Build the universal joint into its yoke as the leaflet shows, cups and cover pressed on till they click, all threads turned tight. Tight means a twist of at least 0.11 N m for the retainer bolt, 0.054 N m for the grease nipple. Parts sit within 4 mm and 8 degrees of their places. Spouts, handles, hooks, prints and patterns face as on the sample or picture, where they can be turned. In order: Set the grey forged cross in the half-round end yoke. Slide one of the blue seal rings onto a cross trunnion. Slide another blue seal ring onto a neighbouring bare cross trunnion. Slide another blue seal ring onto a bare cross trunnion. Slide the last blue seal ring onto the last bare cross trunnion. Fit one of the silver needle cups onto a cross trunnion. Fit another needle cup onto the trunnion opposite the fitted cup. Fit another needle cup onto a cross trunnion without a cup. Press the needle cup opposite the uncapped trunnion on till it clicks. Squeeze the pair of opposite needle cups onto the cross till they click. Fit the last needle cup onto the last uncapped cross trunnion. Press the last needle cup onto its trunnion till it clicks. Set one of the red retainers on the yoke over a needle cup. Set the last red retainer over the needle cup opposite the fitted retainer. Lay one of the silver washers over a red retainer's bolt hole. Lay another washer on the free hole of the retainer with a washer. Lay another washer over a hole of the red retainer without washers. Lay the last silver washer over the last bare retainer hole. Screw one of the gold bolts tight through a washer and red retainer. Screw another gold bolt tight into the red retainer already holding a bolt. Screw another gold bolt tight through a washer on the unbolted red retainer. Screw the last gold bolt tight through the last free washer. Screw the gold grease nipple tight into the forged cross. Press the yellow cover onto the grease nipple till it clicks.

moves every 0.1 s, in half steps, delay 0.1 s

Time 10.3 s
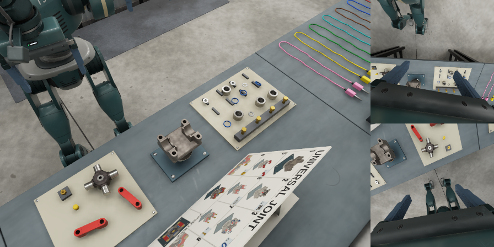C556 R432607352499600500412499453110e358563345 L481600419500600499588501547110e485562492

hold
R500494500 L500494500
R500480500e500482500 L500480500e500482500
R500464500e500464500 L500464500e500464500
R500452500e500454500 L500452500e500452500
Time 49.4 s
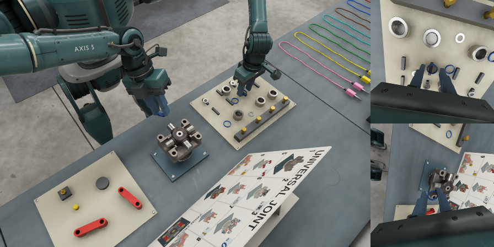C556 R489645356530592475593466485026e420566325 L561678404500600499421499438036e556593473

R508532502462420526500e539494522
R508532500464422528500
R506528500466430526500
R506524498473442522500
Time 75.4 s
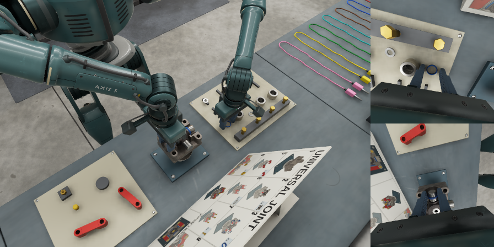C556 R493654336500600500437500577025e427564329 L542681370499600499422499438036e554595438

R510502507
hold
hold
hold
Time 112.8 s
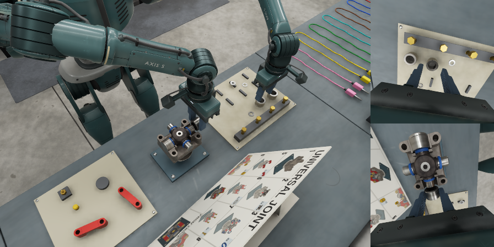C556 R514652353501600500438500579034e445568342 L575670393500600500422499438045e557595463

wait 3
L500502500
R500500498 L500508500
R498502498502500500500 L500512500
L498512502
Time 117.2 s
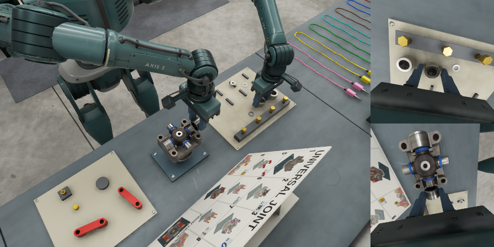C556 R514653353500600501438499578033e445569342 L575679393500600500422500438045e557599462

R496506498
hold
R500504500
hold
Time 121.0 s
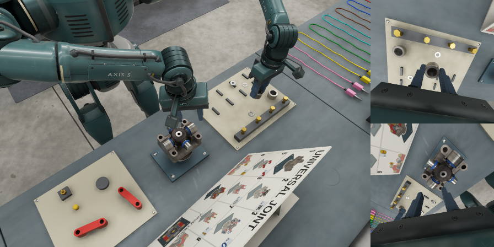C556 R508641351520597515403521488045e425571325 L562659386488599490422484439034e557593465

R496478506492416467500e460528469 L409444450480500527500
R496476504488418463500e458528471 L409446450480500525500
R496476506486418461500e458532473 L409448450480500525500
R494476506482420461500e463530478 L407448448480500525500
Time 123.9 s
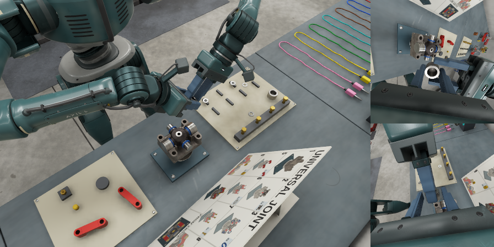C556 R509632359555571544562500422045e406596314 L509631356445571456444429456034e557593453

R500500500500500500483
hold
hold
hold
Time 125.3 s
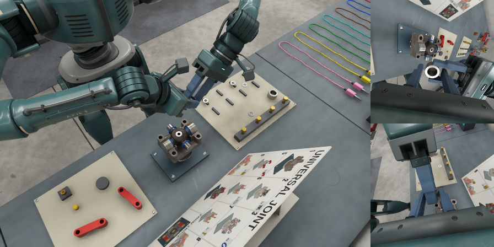C556 R509632359555571544562500422034e406596314 L510630356445571456444429456045e557592454

R498496500500502502500 L527464522
R496492500501508508500 L534458526
R486486503505520520500 L529472518488510499540
R470484506510536535500 L516506503464530496540
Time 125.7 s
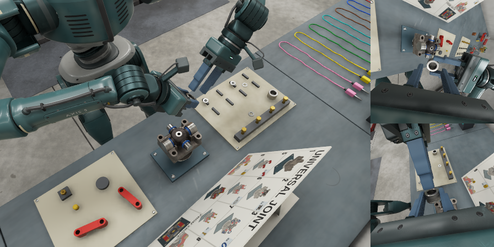C556 R509631359554573542559503419034e407593314 L515623361445571456444429457046e557591460

R455492507511548545500e500432508 L503536490446544493540
R447508509509558549500 L495548482438544490540
R449526507507564549500 L491550479435542488540
R456542501505568548500 L489550479431540486533
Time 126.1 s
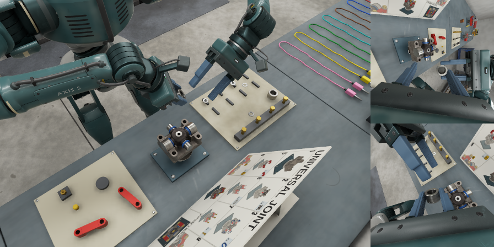C556 R499631360542586529522522405034e407580316 L516630359435556449433425502082e557604462

R466554494503572546500e529464516 L489550479429536484500
R477560491499574542500e543468521 L489550479429532484500
R483560487496574538500e551472525 L489548481427530481500
R487560485492574534500 L489548479425526481500
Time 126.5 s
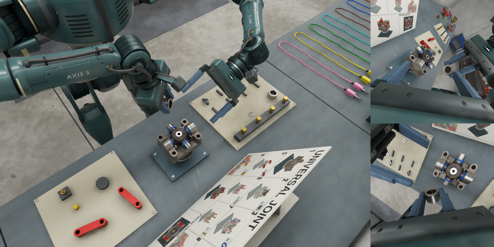C556 R492642359523596513466520408034e415573320 L514640355427537442432448552110e554619461

R491556483488572529500 L489546479429520482500
R495548486486564525500 L489540481437516484500
R499538488489546517500 L491530483449510487500
R500528492496522508500 L493518488465506490500
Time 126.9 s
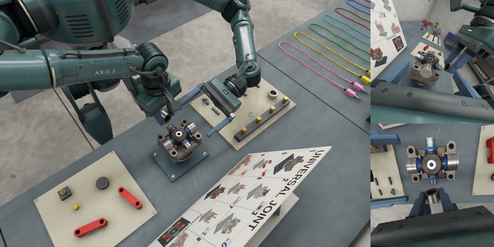C556 R491653356505600497425502434034e426572325 L512649351423519439437488577110e548633458

R500516496 L497508492480502495500
R500506498 L498502496492502498500
hold
hold
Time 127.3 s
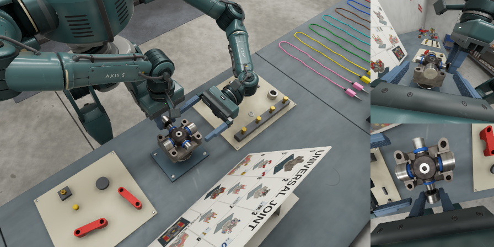C556 R491656355503600496421500438034e427574325 L512651349422514439438500579110e547636457

hold
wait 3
R502500496
R502500492
R502500494
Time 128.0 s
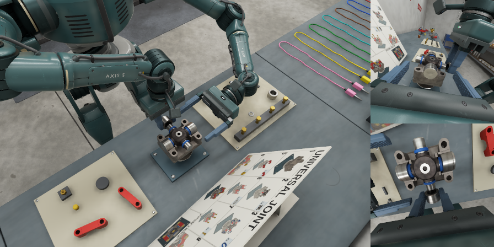C556 R491656354503600496421500438034e427574325 L512651349422514439438500579110e547636457

hold
hold
hold
R502500496500498500500
R506500492
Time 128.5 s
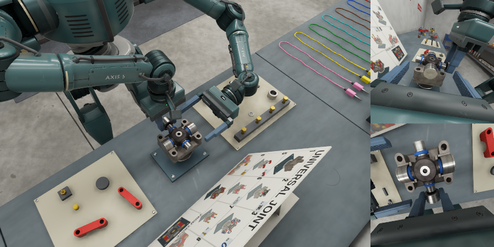C556 R492656354503600496421500438034e427574325 L512651349422514439438500579110e547636457

R507498490
R507498490e502496502
R507498490
R509498491
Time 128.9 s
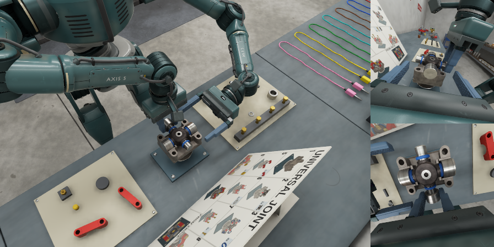C556 R493656352503600496422500437034e427574325 L512651349422514439438500579110e547636457

R507500490
R507500490
R506498492
hold
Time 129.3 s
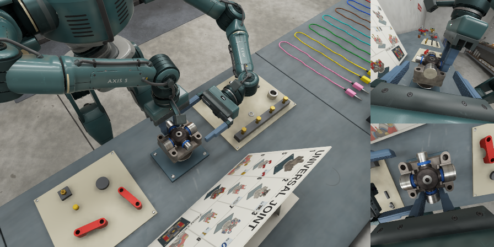C556 R495656350503600496422500437034e427575325 L512651349422514439438500579110e547636457

R502500496
hold
hold
R502498496502500500500 L492504494
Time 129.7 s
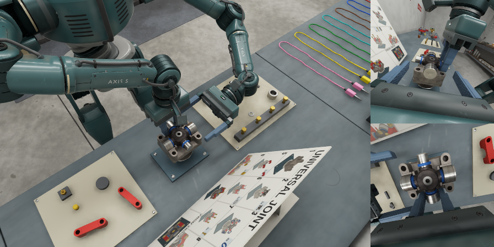C556 R495656350503600496422500437034e428575325 L512651349422514439438500579110e547636457

R502498496506498502500 L485506487
R502496496506500504500 L479508481
R502496496506500504500 L477508479
L475506480
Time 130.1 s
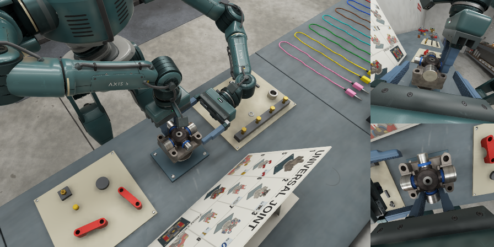C556 R495656350501600500422500437034e428576325 L508652347422514439438500579110e546637454

L475504482
R502498496500500500500 L477504483
L479504483
L481504485
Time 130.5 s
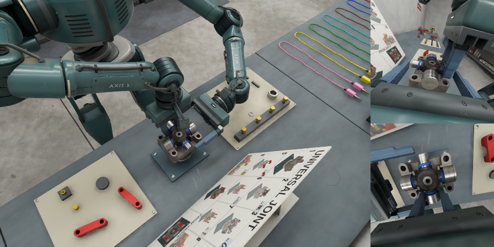C556 R495655350499600502422500437034e428577325 L503653343422514439438500579110e544639450

L485504487
L491502491
L496500496500500500460
L500500500498500502460
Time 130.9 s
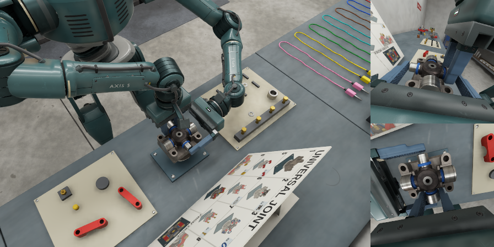C556 R495655350499600502422500437034e428577325 L501654340422514439438500579110e544639449

L502500500496500506460
L502500500496500506460
L500502500498500502460
L500502500498500500460
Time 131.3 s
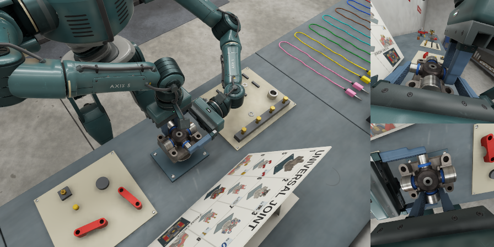C556 R495655350499600501422500437034e428576325 L501654340422511438438500578101e543641449

L500502500500500500460
hold
hold
hold
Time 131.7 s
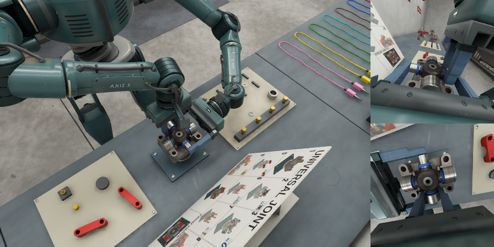C556 R495655350499600501422500437034e428576325 L501654340422511438438500578101e543641449

L500502500500500500510
L500502500502500498500
L500502500504500494500
Le510484499
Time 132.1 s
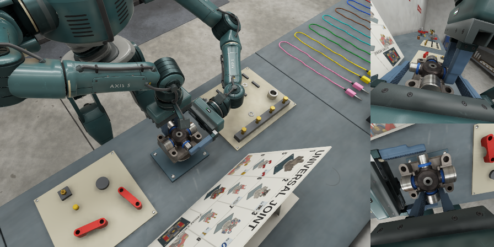C556 R495655350499600501422500437034e428576325 L501654340422513438438500578110e543640449

L500498500
hold
hold
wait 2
R500500498500500500510
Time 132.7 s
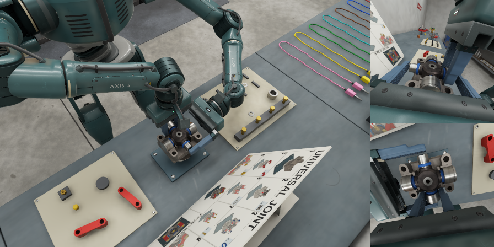C556 R495655350499600501422500437034e428576325 L501654340422514438438500578110e544638449

R500500498500500500508
hold
hold
hold
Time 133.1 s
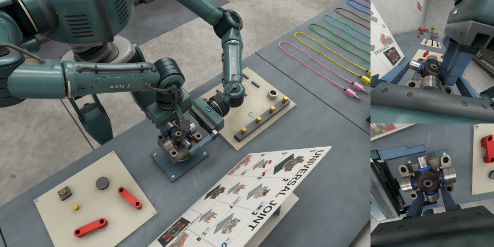C556 R495655350499600501422500437042e428577325 L501654340422514438438500578110e544638449

hold
L509498509
R500498500 L523496517
R500482500 L540494531
R504466498498500500540 L554494541502500498460
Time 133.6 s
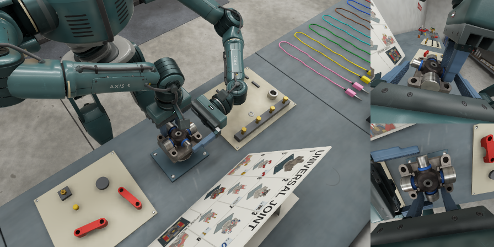C556 R495655350499600501422500437042e428576325 L504653343422514438438500578110e545638451

R515458483498500498540 L567498550511500487460
R526462468498502498540 L579504555522500473460
R528478464498502500540 L587510557528500464460
R522496471498502500540e515500509 L592512562530500462460
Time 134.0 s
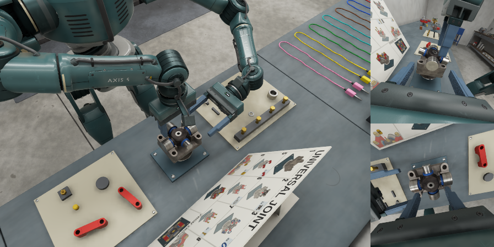C556 R499647344500600500422500438071e428574326 L520653355426534441438500578078e551627461

R513504485500500500539 L596514564531500460467
L596514564531500460500
R500500500 L596516564531502460500
L598516566531502460500
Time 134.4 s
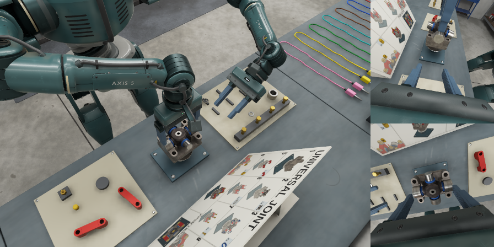C556 R501647343500600500422500438107e429574326 L540656369440565452438500578045e555616467

L598518566531500460500e507460514
L598518566531500460500e505464512
L598520564531500460500e506470502
L598522564531500460500
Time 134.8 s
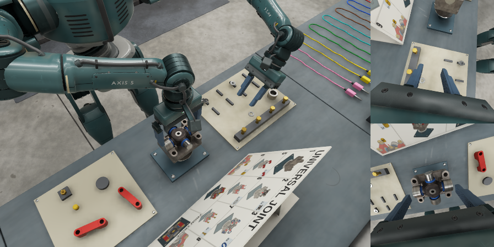C556 R501647343500600500422500438110e429574326 L560660383462587470438501579045e556609470

L598526564531500460500
L596528564530500462500
L588532560528500464500
L577530551526500468500
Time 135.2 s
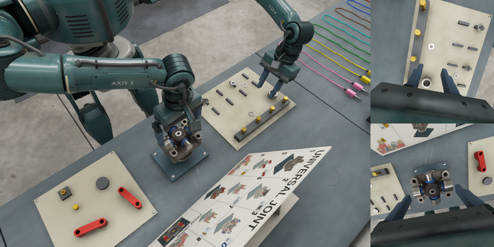C556 R501647343500600500422500438110e429574326 L580666396488599490438500578045e556606470

L554526537520500475500
L533518522511500485500
L513510509504500492500
L504504502
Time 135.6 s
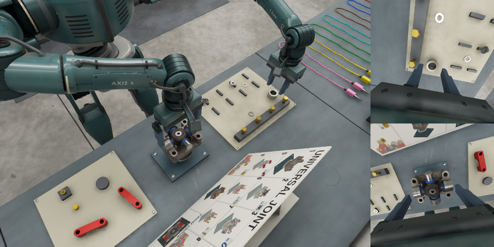C556 R501647343500600500422500438110e429574326 L588670402500600500438500578045e556606469

hold
L500500500
hold
L500500500
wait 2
L500502500
R500504500 L500508500
R500506500 L500512500
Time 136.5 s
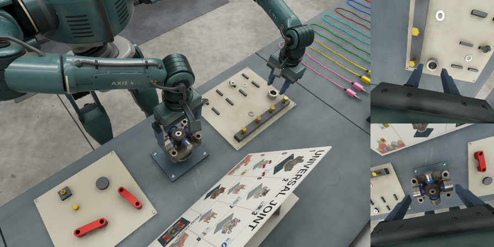C556 R501647343500600500422500438110e429575326 L588670402500600500438500578045e556607469

R500508500 L500514500
R500506500 L500512502
R500506500 L500512502
R500506500 L500510500
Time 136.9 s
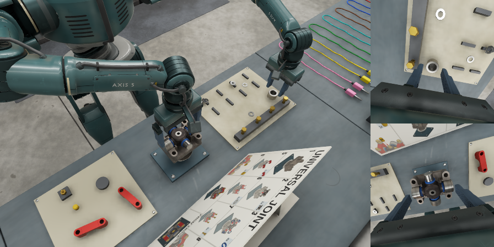C556 R501649343500600500422500438110e429575326 L588673402500600500438500578045e556608469

R500508500 L500512500
R500508500 L500512500
R500506500 L500512500
R500506500 L500512500
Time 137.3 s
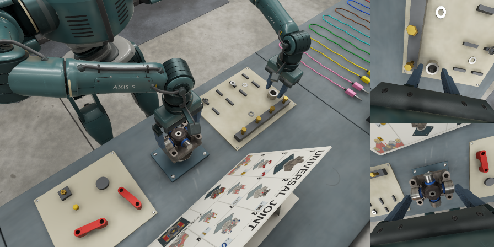C556 R501650343500600500422500438110e429576326 L588676402500600500438500578045e556608469

R500508500 L500512500
R500510500 L500512500
R500510500 L500512500
R500510500 L500510500
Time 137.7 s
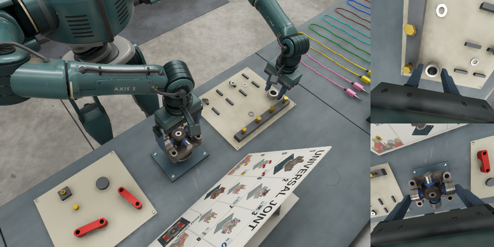C556 R501652343500600500422500438110e430577326 L588678402500600500438500578045e556609469

R500510500 L500506500
R500512500
R500512500
R500512500
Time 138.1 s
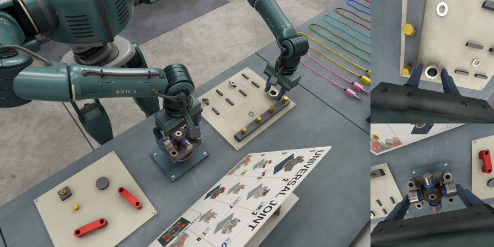C556 R501655343500600500422500438110e430578326 L588679402500600500438500578045e556610469

R500510500
hold
hold
hold
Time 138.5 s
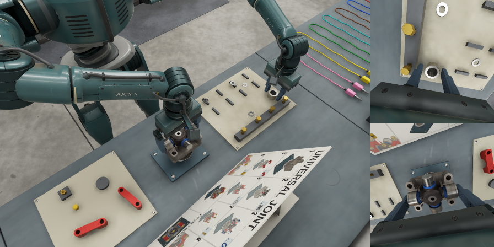C556 R501656343500600500422500438110e430579326 L588679402500600500438500578045e556610469

R500500500502500502460 L500500500500500502484
R500500500506500504460
R500500502506500504460
R500502500502500502460
R500500500500500500460
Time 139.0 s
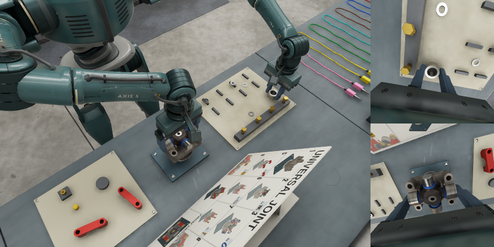C556 R501656343498600503422500438105e431580326 L588679402499600500438500578034e556610468

R500500500500500500460 L500500500500500500494
R500500500500500500460
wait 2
R500500500500500500510
R500500500498500498500
R500500500494500496500
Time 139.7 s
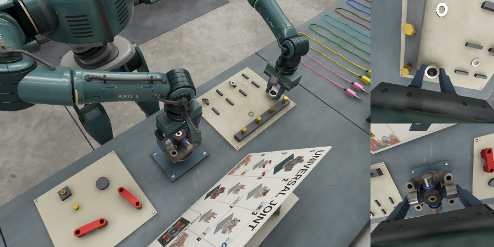C556 R501656343499600502422500438109e431580326 L588679402499600500438500578034e556610468

hold
hold
hold
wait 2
R500494500 L500488500
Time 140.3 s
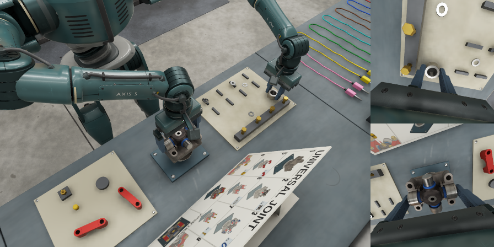C556 R501656343500600500422500438110e430579326 L588679402499600500438500578034e556610468

R500484500 L500472500
R500470500e498478504 L500448500
R500462502500498498460 L494434498498498500500
R502462504505478490460 L467434480494482508500
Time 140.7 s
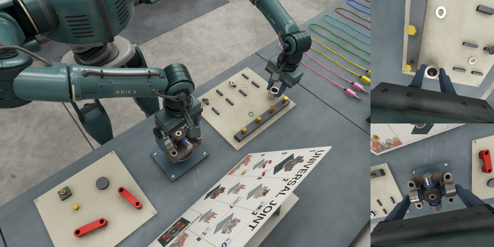C556 R501651343501600500422500438108e429576326 L588672402500600499438500578034e556606470

R503466508511454481460 L436444464491462515500
R507458512514434471460 L415448453491450521500
R510458525512426465460 L409448448488446525500
R507462518508426462460e448520473 L407452446490446527500
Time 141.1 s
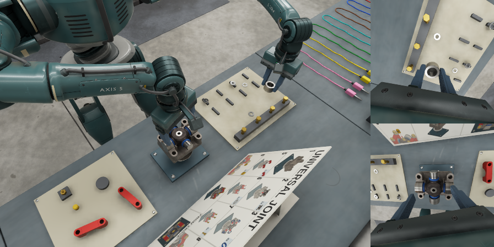C556 R502644345514598510448516416079e420578320 L575660394490599492419496559034e556605470

R505462516504428460500e447522475 L405452446492446530500e503490490
R503462516501430456500e449528477 L403452446494448532500
R505460520497430454500e451534479 L405452446496448532500
R505460520495432452500e453538481 L405454446500450534500
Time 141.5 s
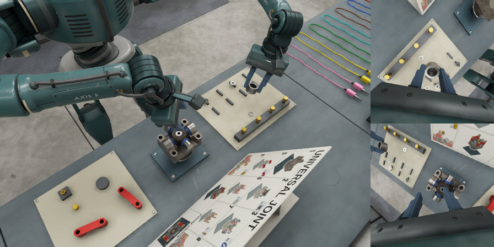C556 R503636349534591525502526404044e410584316 L555650383474594479406480526034e557603467

R505462520491436449500e459536485 L405454446502450536500
R505464518489444449500 L403456446502450536500
R503468520489452453500 L403456446504452538500
R501478516490466465500 L403458444506454540500
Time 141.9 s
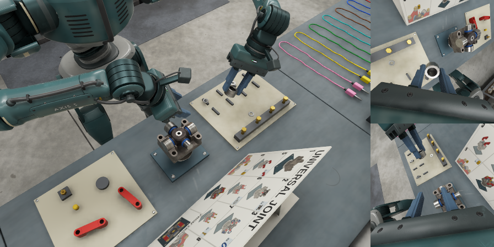C556 R504628353550577539550511414044e402591313 L535640371460586468411456492034e557604462

R501488512493478478500 L405462444509456541500
R502496504497490488500 L409468448510458539500
R502498502 L419474453508464535500
L440484466506474526500e498500474
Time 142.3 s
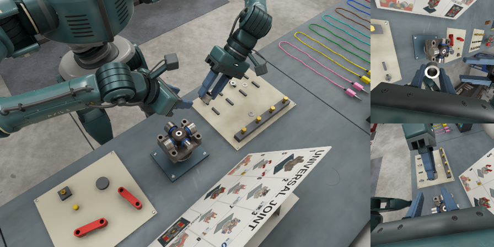C556 R504625355556570544562499421044e400594313 L516633360448575459433435465034e557605454

L461492480505484518500
L483496491
hold
L500500500500500500500
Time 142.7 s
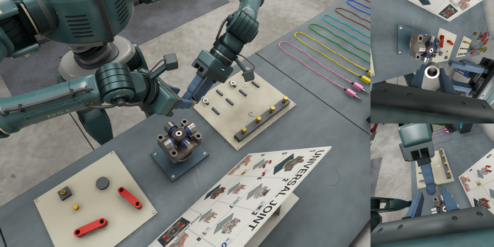C556 R504625355556570544562500421044e400594313 L509631356444571456444429457034e557605452

L502500500
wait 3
R506508504
R511514509
R517522513
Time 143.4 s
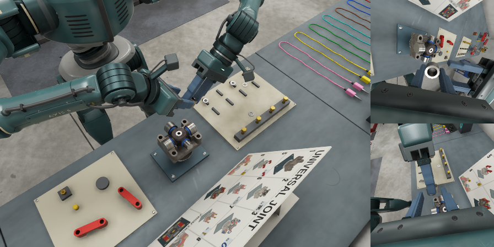C556 R505627356556571544562500421044e402595313 L509631356445571456445429456034e557605452

R519524515
R517524515
R515518511
R510512507
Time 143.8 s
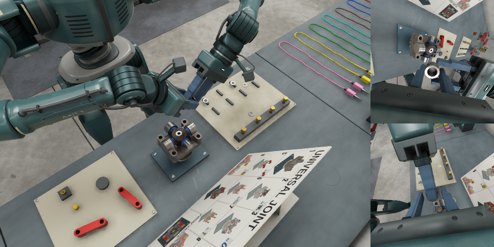C556 R509631359556571544562500421044e406596313 L509631356445571456444429456034e557605452

hold
hold
hold
R498498500500500502485
hold
